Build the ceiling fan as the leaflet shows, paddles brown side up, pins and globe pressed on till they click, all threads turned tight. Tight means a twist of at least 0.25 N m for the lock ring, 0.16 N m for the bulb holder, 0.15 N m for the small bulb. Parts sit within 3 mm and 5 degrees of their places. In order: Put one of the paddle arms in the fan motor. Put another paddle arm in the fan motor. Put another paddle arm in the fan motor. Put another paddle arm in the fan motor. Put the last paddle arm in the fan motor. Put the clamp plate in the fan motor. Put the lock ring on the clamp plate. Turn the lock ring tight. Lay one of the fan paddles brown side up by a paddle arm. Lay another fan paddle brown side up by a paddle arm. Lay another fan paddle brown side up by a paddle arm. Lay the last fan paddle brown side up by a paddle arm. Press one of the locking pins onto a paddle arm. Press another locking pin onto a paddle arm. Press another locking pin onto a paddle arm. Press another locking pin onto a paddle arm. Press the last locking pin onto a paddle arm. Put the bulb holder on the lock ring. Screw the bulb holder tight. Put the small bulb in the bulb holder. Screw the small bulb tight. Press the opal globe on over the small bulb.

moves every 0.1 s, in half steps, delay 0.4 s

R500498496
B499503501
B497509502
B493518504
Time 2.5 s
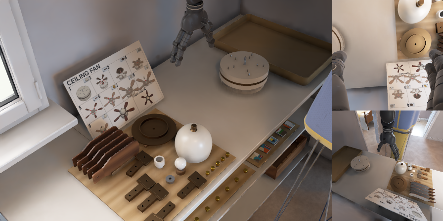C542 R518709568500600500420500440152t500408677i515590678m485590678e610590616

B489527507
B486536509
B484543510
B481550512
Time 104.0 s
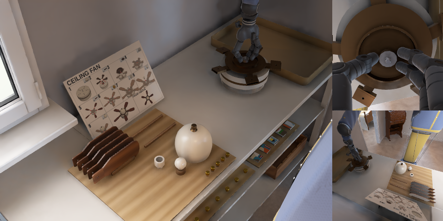C542 R585765640503600502584496554034t500471677i515527678m485528678e655632569

Rt500510497i500495498m500495498
R502496496500504500500t500512497i500494498m500494498
R502496496500528500500t500511497i500494498m500494498
R500496498500558500500
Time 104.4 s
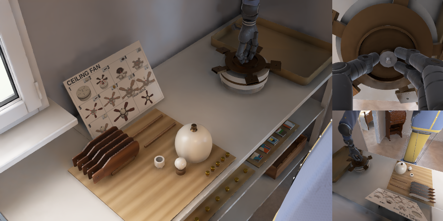C542 R585766640502600503565496576028t500473677i515522679m485524678e655630569

R500496498500582500500m500493498
R502496498500594498500
R502496498500600498500e480524504
R500496498502600500500
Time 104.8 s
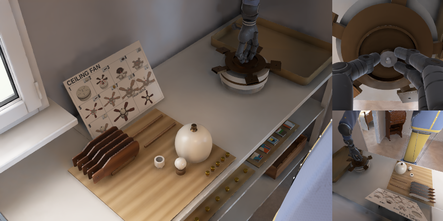C542 R585766640502600503571496570025t500475677i515522678m485524678e655631569

R502496498502600500500
R502496498500602500500
R502496498498602500500
R502496498500602500500
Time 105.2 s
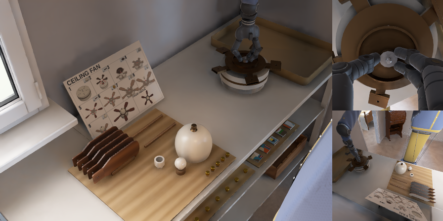C542 R585766640504600500600496509025t500475677i515521678m485524678e654635570

R502496498500600498500
R502496496500600500500e494522503
R500496496500598500500
R500496496500596500500
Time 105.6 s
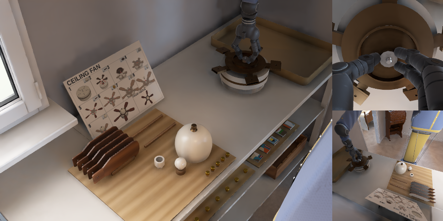C542 R585766641503600497577496437025t500475677i515521678m485524678e655640570

R500496496500596500500
R500496496500596500500
R500496496500598500500e504516498
R500496496500596500500
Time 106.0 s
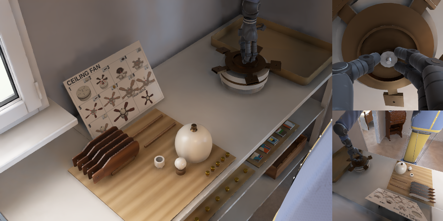C542 R586766641501600496513496401025t500475677i515521678m485524678e657644569

R500496496500594500500
R500496496500594500500
R498496496500592500500
R498496498500594502500
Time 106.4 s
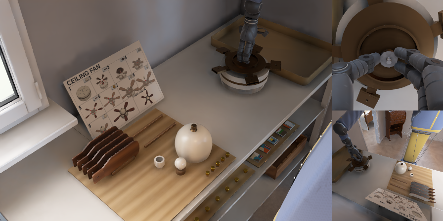C542 R586766640498600497443496418025t500475677i515522678m485524678e661648568

R498496498500594502500e500514500
R498496496500592500500
R498496496500592500500
R498496498500594500500
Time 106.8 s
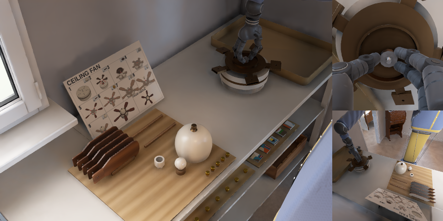C542 R586766640497600499403497476025t500475677i515522678m485524678e664652568

R498496498500594500500
R498496498500594500500e488512501
R498496498500592500500
R498496498502594500500
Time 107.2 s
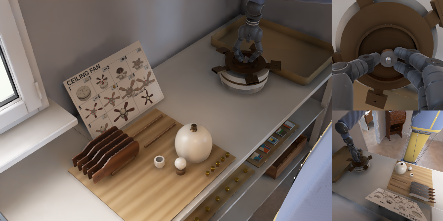C542 R586766640497600501410496544025t500475677i515521678m485524678e666654567

R498496498502592500500
R498496498500590500500t500508497i500495498m500494498
R498496498500578500500t500503499i500498499m500497499
R500496498500562500500t500499500i500501500m500501500e480508504
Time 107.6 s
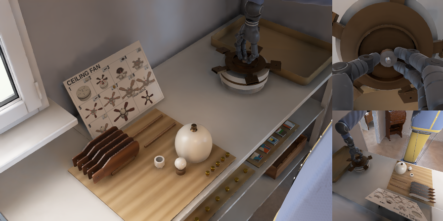C542 R586766640498600503461497592025t500475677i515521678m485523678e666657567

R500496498500536500500t500498500i500502500m500502500
Rt500497500i500504500m500503500
Rt500497500i500505500m500504500
Rt500497500m500503500
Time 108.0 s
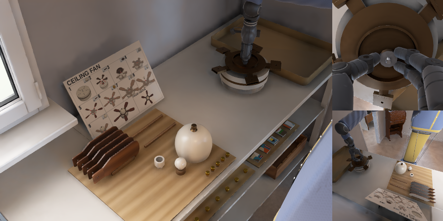C542 R585766640501600503526496597025t500475677i515521678m485524678e665660566

R500496496502498500500t500499500i500503500
R500494496502476500500i500502500
R502494496500446500500
R502494498500424500500
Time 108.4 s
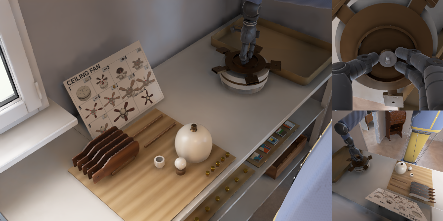C542 R585766640501600503541497591031t500472677i515524678m485526678e664660567

R502496498500412500500e496492502
R502496498500408500500
R502494496500408500500
R502494496500406500500
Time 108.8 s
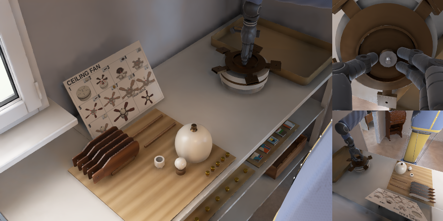C542 R585766640501600504528496596035t500470677i515527678m485528678e665659566

R500496498500408502500e492488503
R502496498500408500500
R502494498502406500500
R500496498500408500500
